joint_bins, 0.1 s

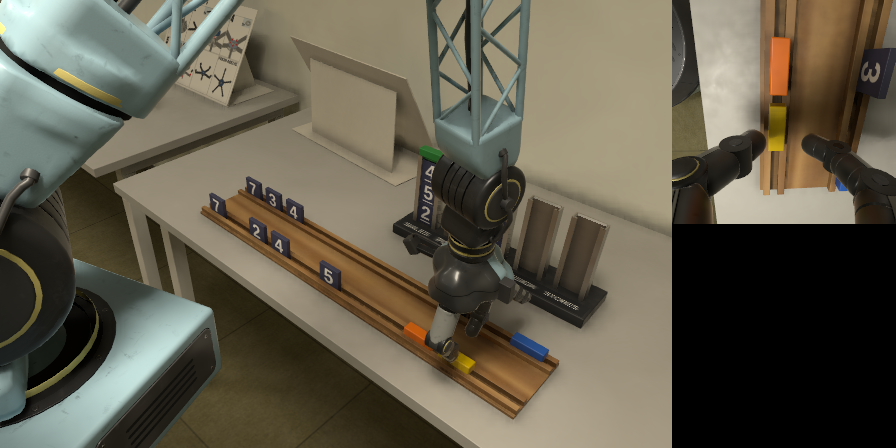R joints 38 41 4 127 -3 6 -14, 500 -293 70, 11 -3 -99, 94 -32 11, 34, tips 0 -30 176, 30 124 157, 0 27 178, -30 122 159. Torso joints 547. Camera -118 -383 678, 74 36 -56, 43 -90 0

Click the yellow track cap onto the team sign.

128 128 128 128 128 128 128 56 128 128 128 128 128 128 128 128 128 128 128 128 128
